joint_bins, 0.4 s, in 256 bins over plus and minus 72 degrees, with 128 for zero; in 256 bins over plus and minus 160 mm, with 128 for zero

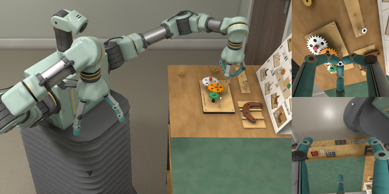R joints 141 40 -92 104 -96 139 109, 333 -189 311, 0 0 -100, 0 100 0, 142, tips 0 -82 147, 71 41 147, -71 41 147. L joints 110 69 -93 82 -136 137 4, 453 513 102, -2 -1 -100, 75 66 -2, 9, tips 0 12 132, 11 -5 132, -11 -7 131. Torso joints 245. Base. Camera 1038 -872 1163, -47 63 -63, 81 59 -1

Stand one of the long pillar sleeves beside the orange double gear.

128 128 128 128 128 128 128 255 128 128 128 128 128 128 128 128 128 127 128 128 129 128 127 129 0 128 128 128 128 128 128 128 128 128 128 128 128 128
